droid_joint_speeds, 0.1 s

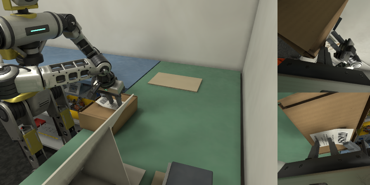R joints 72 20 -79 82 87 -71 -35, 480 20 91, -2 42 -91, -100 -4 0, 30. L joints 1 41 -39 125 22 -21 -64, 401 47 90, 66 -70 -25, 37 2 93, 0. Torso joints 458. Base. Camera 918 -624 511, -41 80 -44, 89 45 0

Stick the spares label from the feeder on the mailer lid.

[-0.01, -0.04, -0.01, -0.03, -0.02, 0.02, 0.01, 0.73, 0.01, 0.00, 0.00, -0.01, 0.01, 0.00, 0.00, 1.00, 0.000, 0.000, 0.000, 0.00]
